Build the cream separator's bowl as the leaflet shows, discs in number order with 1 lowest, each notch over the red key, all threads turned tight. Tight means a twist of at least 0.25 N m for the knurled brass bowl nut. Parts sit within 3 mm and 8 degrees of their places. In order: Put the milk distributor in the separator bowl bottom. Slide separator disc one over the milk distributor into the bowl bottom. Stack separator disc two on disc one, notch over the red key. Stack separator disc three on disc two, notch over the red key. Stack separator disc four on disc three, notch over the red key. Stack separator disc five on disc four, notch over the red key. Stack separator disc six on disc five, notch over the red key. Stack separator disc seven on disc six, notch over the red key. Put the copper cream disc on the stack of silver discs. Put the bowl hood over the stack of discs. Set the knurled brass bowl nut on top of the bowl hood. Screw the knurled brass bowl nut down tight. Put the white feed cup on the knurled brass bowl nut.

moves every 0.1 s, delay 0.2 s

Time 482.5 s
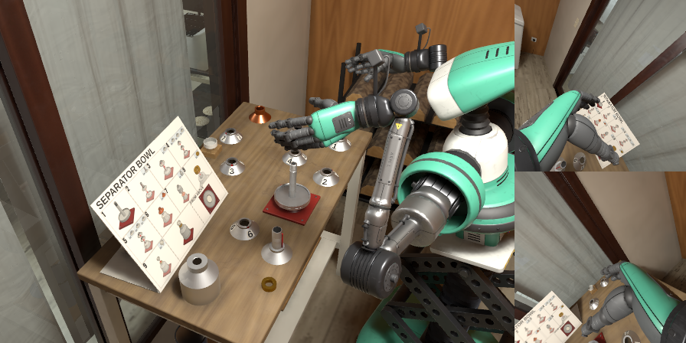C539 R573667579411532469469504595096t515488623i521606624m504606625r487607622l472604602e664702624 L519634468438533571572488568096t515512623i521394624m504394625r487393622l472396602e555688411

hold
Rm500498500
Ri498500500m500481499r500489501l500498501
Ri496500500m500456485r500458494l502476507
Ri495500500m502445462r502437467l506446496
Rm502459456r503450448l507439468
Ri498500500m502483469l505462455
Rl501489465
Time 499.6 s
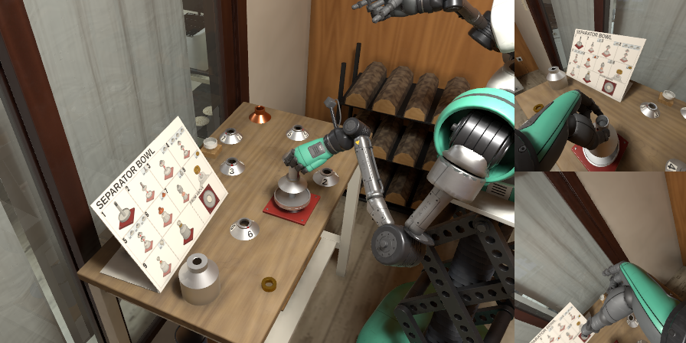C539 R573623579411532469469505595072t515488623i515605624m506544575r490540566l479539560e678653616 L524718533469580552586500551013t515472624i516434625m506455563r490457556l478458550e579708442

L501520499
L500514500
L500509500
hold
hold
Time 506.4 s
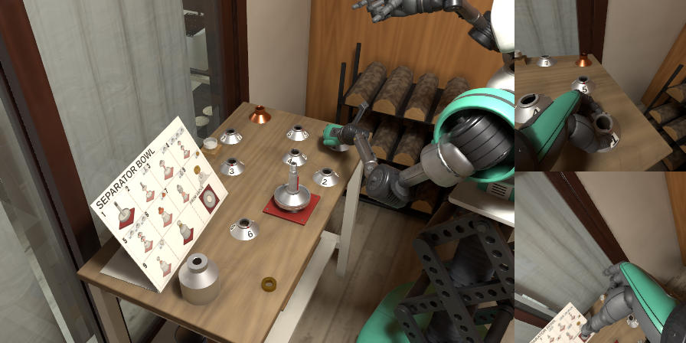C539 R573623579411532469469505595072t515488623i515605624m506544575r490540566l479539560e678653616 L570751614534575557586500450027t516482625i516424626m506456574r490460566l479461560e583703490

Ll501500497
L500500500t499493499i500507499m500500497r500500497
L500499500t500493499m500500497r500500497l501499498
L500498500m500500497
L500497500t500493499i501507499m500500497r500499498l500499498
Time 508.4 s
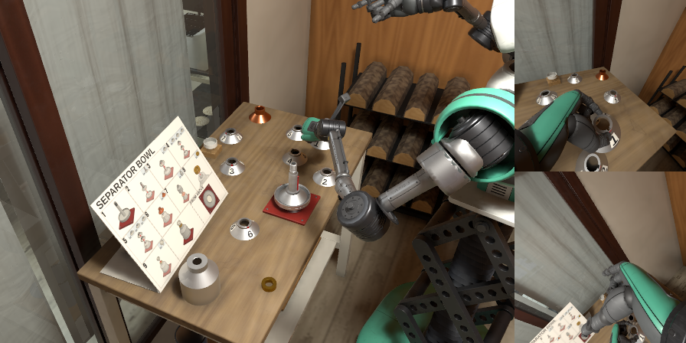C539 R573623579411532469469505595072t515488623i515605624m506544575r490540566l479539560e678653616 L549720576541576551578500438023t515479624i515428625m506455563r490457556l478458551e558692451

L474474461500505500500
L474476459500505499500
L474480458500505499500
L474486457500505500500
L474493458500504500500
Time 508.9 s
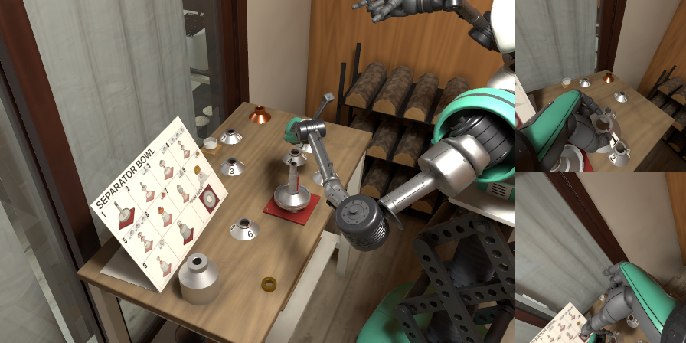C539 R573623579411532469469505595072t515488623i515605624m506544575r490540566l479539560e678653616 L536707555545576547572500431023t515479624i515428625m506455563r490457556l478458551e553678432

L478505464500504499500
L483515472500504499500
L491519485500504500500t500491499i501509499
L497518495t500495499i501505499
L500512500t500496499i501504499m500500501r500501501l501501501
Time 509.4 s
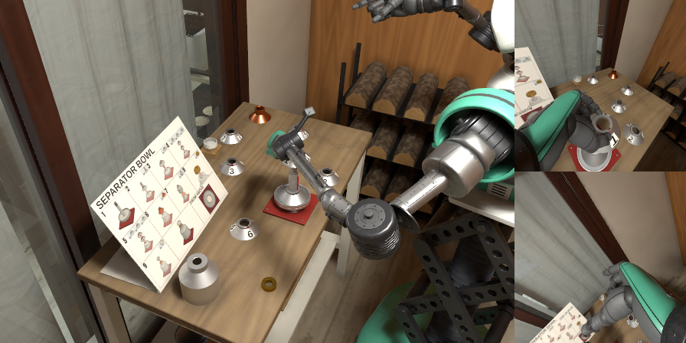C539 R573623579411532469469505595072t515488623i515605624m506544575r490540566l479539560e678653616 L525707534549575544567499425023t515479624i515428625m506455563r490457556l478458551e556670420

Lm500501502r500501502
Lm500501503l501501502
hold
hold
L500504500500503500500
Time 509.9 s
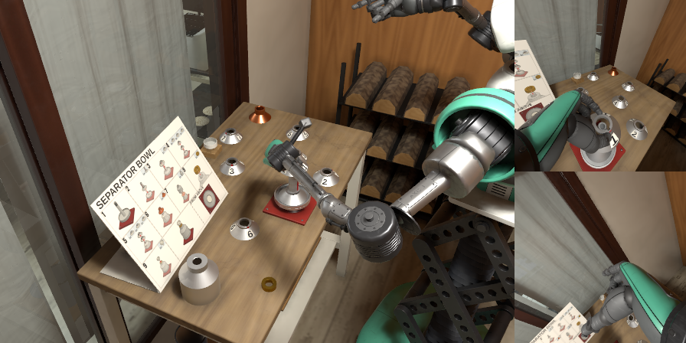C539 R573623579411532469469505595072t515488623i515605624m506544575r490540566l479539560e678653616 L524712533550575543565500424023t515480624i516427625m506456565r490458558l479459553e556672420

L501509501500505500500e498504506
L501518501
L500525500500501500500
L500524500
L501516500
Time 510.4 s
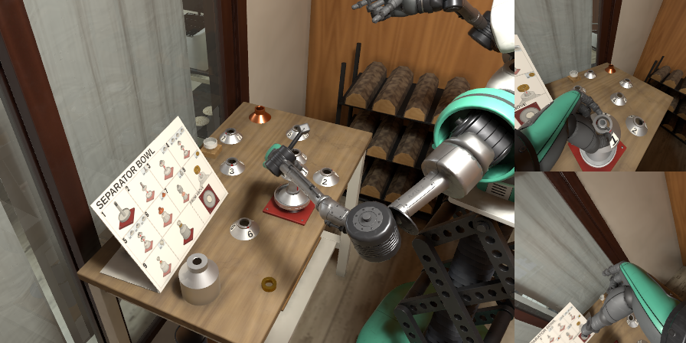C539 R573623579411532469469505595072t515488623i515605624m506544575r490540566l479539560e678653616 L524718533552575540562500421023t515480624i516427625m506456566r490458559l479459553e556674422

L501512499
L500512500
L500517500
L500523500
L500525499
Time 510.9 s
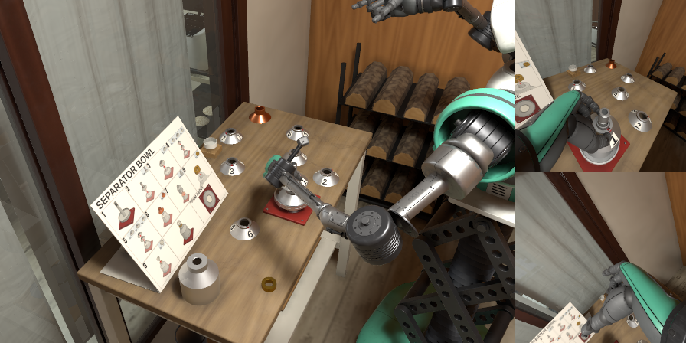C539 R573623579411532469469505595072t515488623i515605624m506544575r490540566l479539560e678653616 L524726533552575540562500421023t515479624i516427625m506456566r490458559l479459553e557678424

L501524500
L501518500
L501511500
L500504500t502496500m500500501r500500501
hold
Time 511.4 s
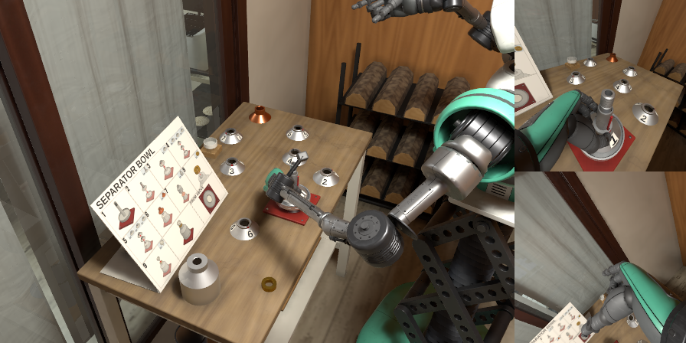C539 R572623579411532469469505595072t515488623i515605624m506544575r490540566l479539560e678653616 L524738533552575541562500421023t515479624i516427625m506456566r490458559l479459553e559684426

Lt501494499i500506499
Lt501493499i500507499m500500499r500500499
Lt500492499i500508499m500499498r500500498l500500499
Lt500491499i500509499m500500497l500499498
R500501501t500503501i500498501 Lt500493499i500508499m500500499
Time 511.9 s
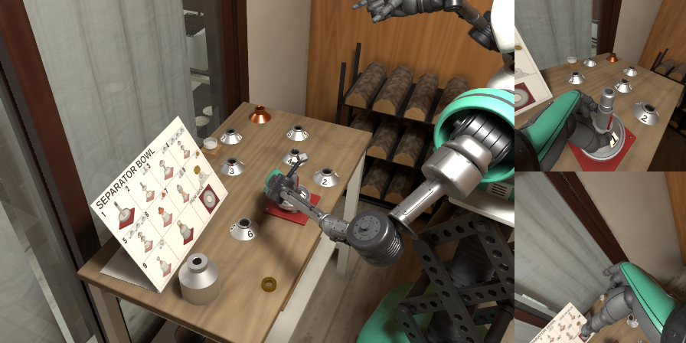C539 R573623579411532469469505595072t515488623i515605624m506544575r490540566l479539560e678653616 L524739533552575541562500421023t516479624i516427625m506456566r490458559l479459553e559684427

R499506508t500508501i500492501 Lt500498500i500503500m500500501r500500501l500500501
R499512517501500498500t500511501i500488501 Lt500501500i500499500m500500502
R499520528502500496500t500511500i500489500 Lt500502500i500499500
R499527535502500496500t500512500i500493499 L500499499t500502500i500498500
R500533539502500495500t500512500i500492499 L495492496t500503500i500498500
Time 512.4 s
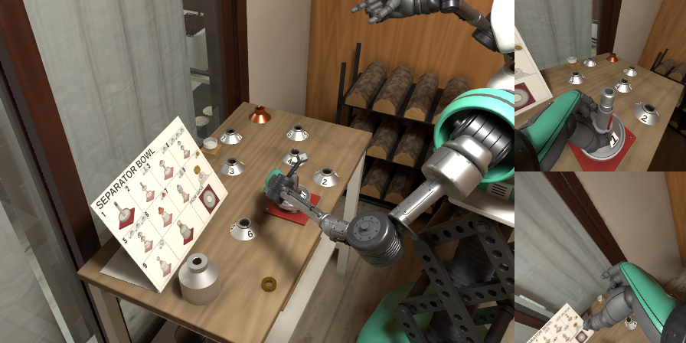C539 R572628586412535470469504595054t515499624i515592626m506544575r490540566l479539560e684655616 L524739533552575541562500421025t515480624i515425625m506456566r490458559l478459553e559684427

R502535539502500495500t500504500i500499500 L488482491t500505500i500495500m500500501r500500501l501501501
R503537538503500495500t500511500i500488500m500500498r500500498l500500499 L480470485t500505500m500501504r500500502l501502503
R504538537503500495500t500502500i500497500m500500499r500500499l501500500 L474463480m500500505r500500503l501501504
R505538536502500495500t500504500i500495500 L472458479m500500505r500500503l500501504
R506539535502500495500t500511499i500489499l501500500 L472456480500498500500m500500504l500500503e493478492
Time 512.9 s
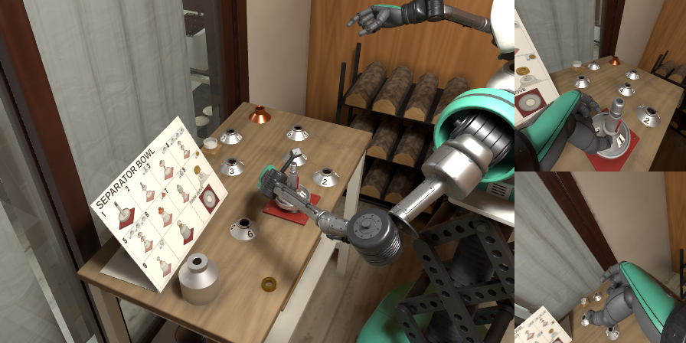C539 R573646605415544471469503595036t515512624i515582626m506544574r490540565l478539559e697657614 L518729528552575541562500421032t515485624i515420625m506457569r490458560l479460555e558681425

R506541534503500494500t501524496i502476496m500500497r500500497l500500498 L475454482500495500500r500500502e494476489
R505542533503500494500t500501500i500499500m500500501r500500501l499500500 L479455487500491500500e497476487
R504543531502500495500t500490501i499510501l500500501 L492467498500487500500
R504543529502501495500m500500502 L505479509500483500500r500501501
R504545528502501495500 L513487515500481500500l500500501
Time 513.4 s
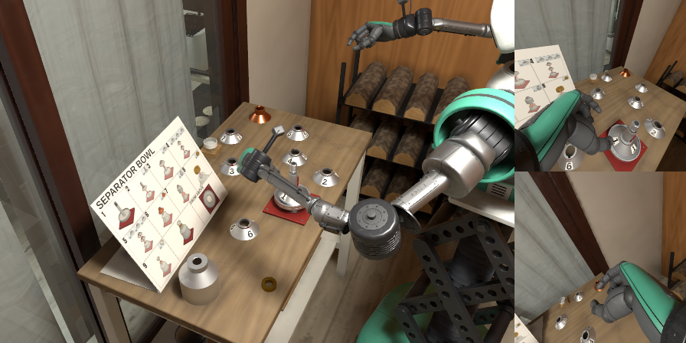C539 R575668623420553472468502595018t516524623i516570625m506544573r490540565l478539559e705658612 L505706520547576545569500428033t515486624i515420625m506457574r490458564l478461559e556669419

R503544527503500495500i500502500 L515488517500481500500r500501501
R503544525503500495500 L516490519500481500500r500501501
R502541521502500495500 L516492519500481500500
R501532516501500496500 L516494519500481500500
R501521511501501498500 L515496519499481500500
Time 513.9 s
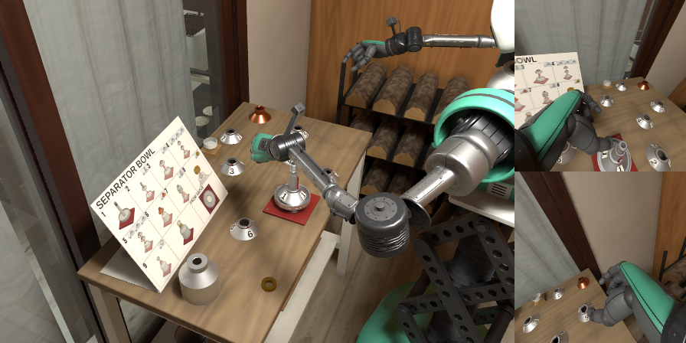C539 R577692638425562475468500595034t515513624i515580625m506544574r490540566l479539560e705662611 L511700529529576558590500455033t515486624i515420625m506457574r490460565l478461560e557660413

R500510505501501499500 L514499518499481500500
L513501517500482501500
L510502513500486501500
L507502509500491500500
L503501504500496500500
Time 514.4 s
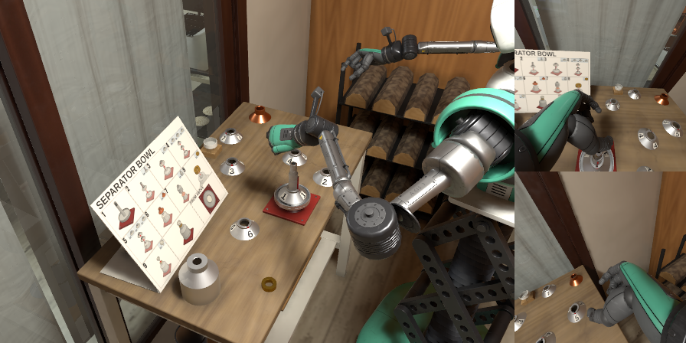C539 R577700642427564476469500595034t515513624i515580625m506544574r490540566l479539560e703665611 L518699538508577564599500487033t515486624i515420625m506457574r490460566l478461560e555669419

L501501501
hold
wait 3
B501499503
B503498512
B506495525
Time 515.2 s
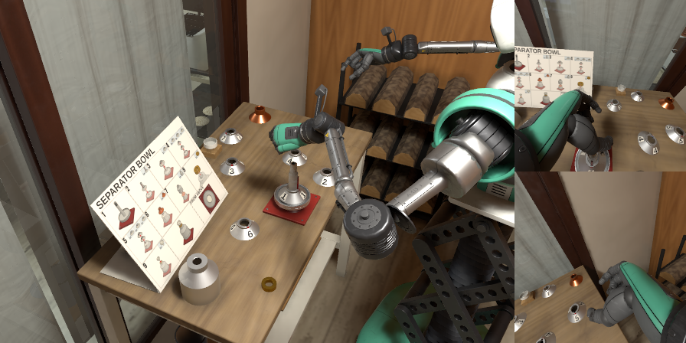C539 R577700642427564476469500595034t515513624i515580625m506544574r490540566l479539560e703665611 L519700540505577564600500493033t515486624i515420625m506457574r490460566l478461560e555673423

B509493538
B512490550
B515489560
B517488567
B518487572
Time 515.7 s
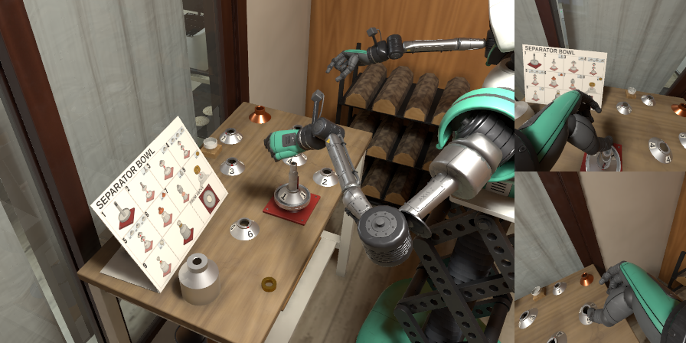C539 R561700638430564468459500591034t515513624i515580625m506544574r490540566l479539560e689665620 L514700530498577564600500504033t515486624i515420625m506457574r490460566l478461560e562673418

B519486576
B519486577
B518487574
B517487569
B515488562
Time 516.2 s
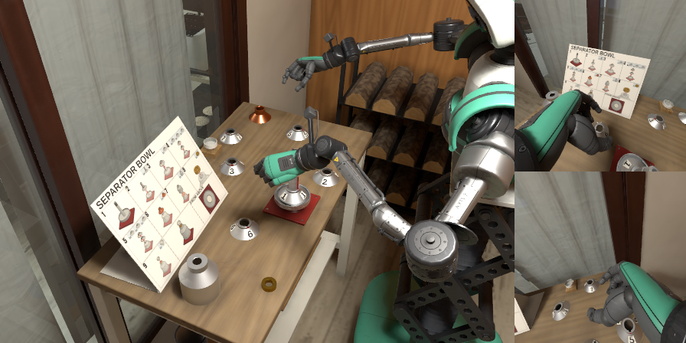C539 R522700619441564451436500577034t515513624i515580625m506544574r490540566l479539560e651665637 L506700503481577561595500530033t515486624i515420625m506457574r490460566l478461560e583673408

B513490554
B510493543
B507495530
B504497517
hold
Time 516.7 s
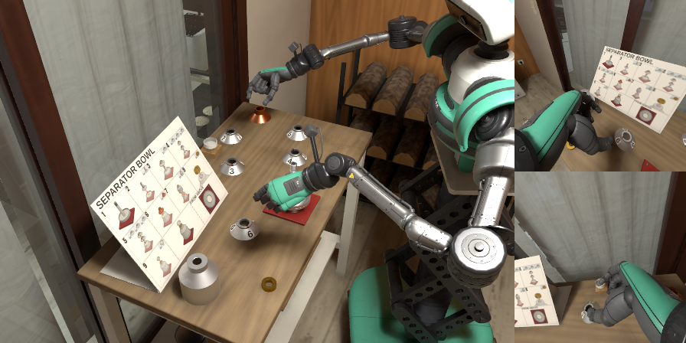C539 R496700597453564439421500561034t515513624i515580625m506544574r490540566l479539560e617665642 L506700480468577555586500550033t515486624i515420625m506457574r490460566l478461560e601673404

hold
hold
hold
R500500500
hold
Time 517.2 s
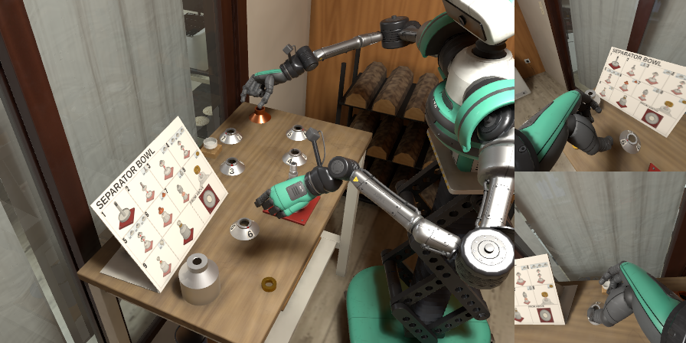C539 R493700594455564438419500558034t515513624i515580625m506544574r490540566l479539560e613665643 L506700477466577554585500553033t515486624i515420625m506457574r490460566l478461560e604673404

hold
hold
L504494508500501500500t500502500i500498500
L508488518500502500500
L513481529500504500500
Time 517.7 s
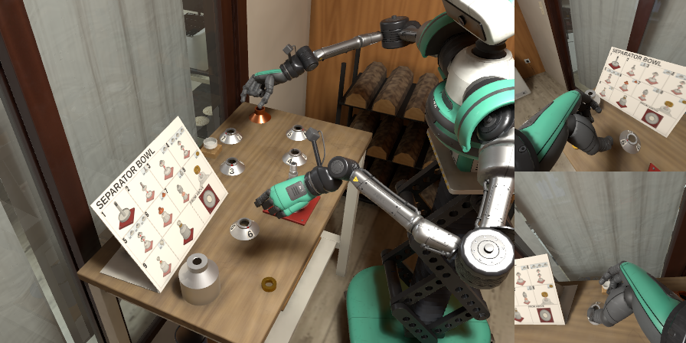C539 R493700594455564438419500558034t515513624i515580625m506544574r490540566l479539560e613665643 L506700477466577554585500553033t515486624i515420625m506457574r490460566l478461560e604673404

L517476539500506500500
L520477545499506500500
L521481548499506500500e474511523
L522486549500507499500
L524490550500507499500
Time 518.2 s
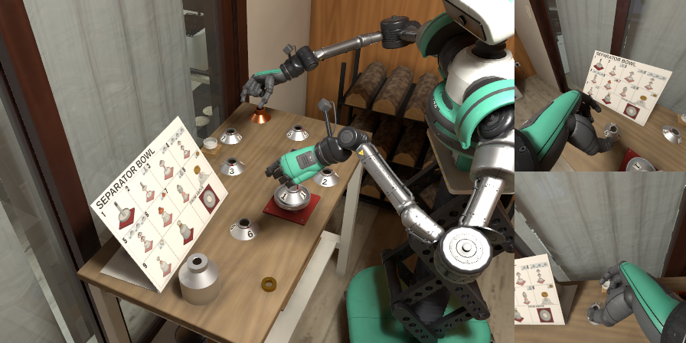C539 R493700594455564438419500559034t515513624i515580625m506544574r490540566l479539560e613665643 L516688499471577557590500544036t515488624i515418625m506457574r490460566l478461560e594679412

L525493550500506500500
L525497550500506500500
L525505549500507500500e482511533
L525513547499507500500e487510530
L525522543499507500500e494513527
